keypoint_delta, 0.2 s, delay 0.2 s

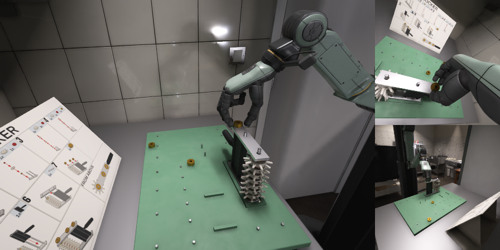R 141 231 463, 1 100 0, -98 1 20, 29, tips 19 32 149, 31 79 150, 8 80 150, -13 50 74. Base. Camera 422, -2 46 89, 100 4 0

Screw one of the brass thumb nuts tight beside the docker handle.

R500500500493500526507500474t500500500i500500500m500499500r500498505 B500500500
